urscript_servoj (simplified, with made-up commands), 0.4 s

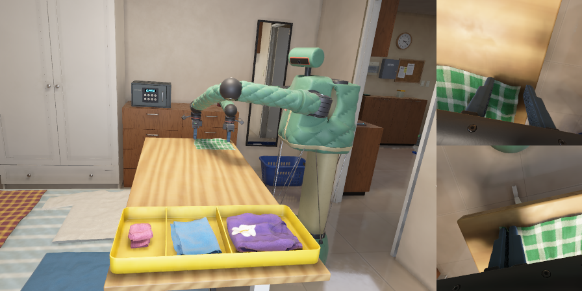R joints 83 47 -97 135 -103 85 -92, 520 -117 13, 0 0 -100, -3 100 0, 2. L joints 100 11 -112 92 98 -70 -105, 751 -140 26, 0 0 -100, -5 -100 0, 46. Torso joints 621. Base. Camera 916 1843 546, -16 -95 -28, -99 15 7
right: servoj([1.4484, 0.8146, -1.6901, 2.3542, -1.7899, 1.4837, -1.6128])
right: rq_move(250)
left: servoj([1.7390, 0.1959, -1.9524, 1.6094, 1.7186, -1.2192, -1.8336])
left: rq_move(148)
set_torso([0.621])
set_base([0.000, 0.000, 0.0000])

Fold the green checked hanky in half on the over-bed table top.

right: servoj([1.4454, 0.8140, -1.6918, 2.3528, -1.7917, 1.4809, -1.6131])
right: rq_move(245)
left: servoj([1.7349, 0.1990, -1.9555, 1.6215, 1.7107, -1.2151, -1.8232])
left: rq_move(172)
set_base([0.000, 0.000, -0.0004])
